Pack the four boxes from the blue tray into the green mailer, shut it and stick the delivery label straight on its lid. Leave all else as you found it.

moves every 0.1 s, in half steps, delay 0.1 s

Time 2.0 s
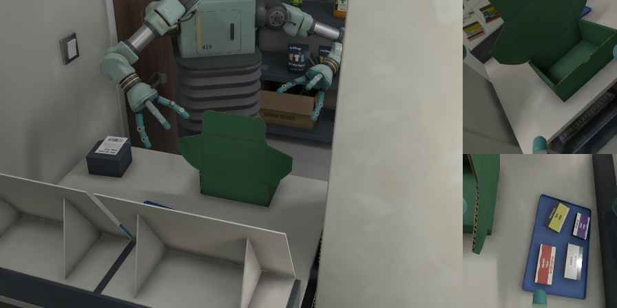C533 R452693589562569462440511421142t500418647i571541647m429541647e461615648 L555698646439535429424496564142t500582647i571459647m429459647e620691750

R496498502
R496498502 B500500502
R493498503 B500500503
R490498505500502500500 B500500504
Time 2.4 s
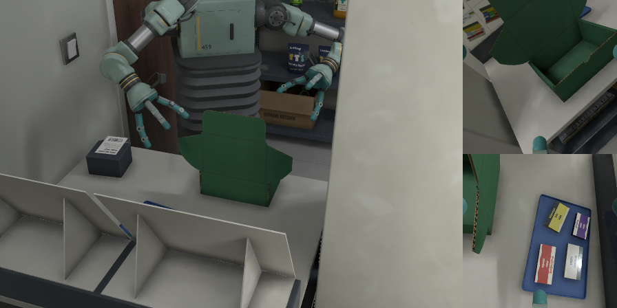C533 R452693589562569463440511421142t500418647i571541647m429541647e461615648 L555698646439535429423496564142t500582647i571459647m429459647e620691750

R484498506 B500500504
R481498507500504500500 B501500506
R480498506 B501500507
R480498506500504500500 B501499508
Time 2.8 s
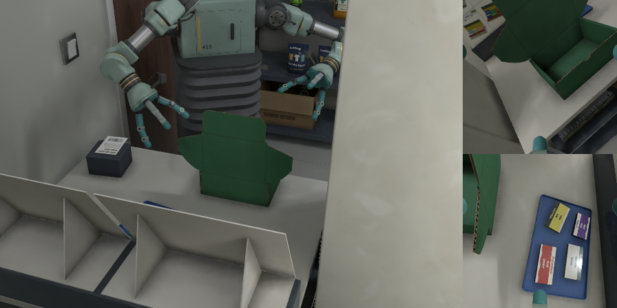C533 R452693589562569463440511421142t500418647i571541647m429541647e462615648 L557698647440535428422496563142t500582647i571459647m429459647e620691752

R477498507500504500500 B500499508
R473496509500504500500 B501500509
R469496511500506500500 B501500510
R469496511500506500500 B501500512
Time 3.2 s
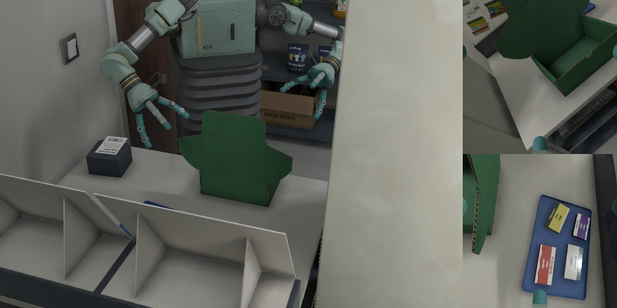C533 R452693589562569463440511421142t500418647i571541647m429541647e462614647 L559698649442535427421496561142t500582647i571459647m429459647e620691755

R467500510500506500500 B501499513
R462498511500506500500 B501499513
R459500512500506500500 B501499514
R456498513500508500500 B501500515
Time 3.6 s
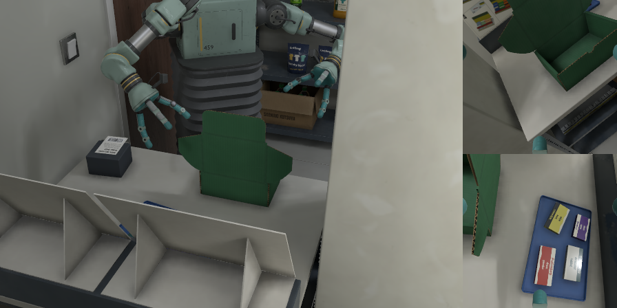C533 R452693589562569463440511420142t500418647i571541647m429541647e463613645 L562698651444535425419496558142t500582647i571459647m429459647e619691759

R457498515500508500500 B501500516
R457498515500508500500 B501500516
R454498516500508500500e469490492 B501499517
R450498516500510500500 B502499518
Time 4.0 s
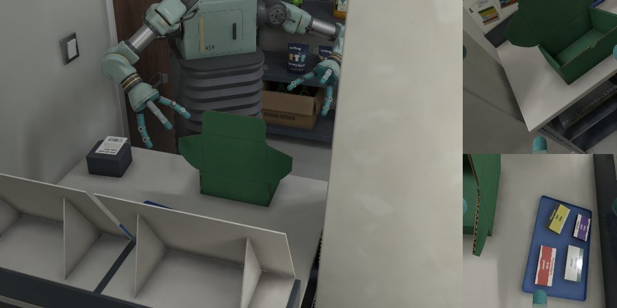C533 R453693589562569463440511420142t500418647i571541647m429541647e464612643 L566698655448535422416496555142t500582647i571459647m429459647e618691765

R447498516500510500500 B502499519
R445498515500510500500 B501499520
R445498515500510500500 B501499521
R443496518500510500500 B502499521
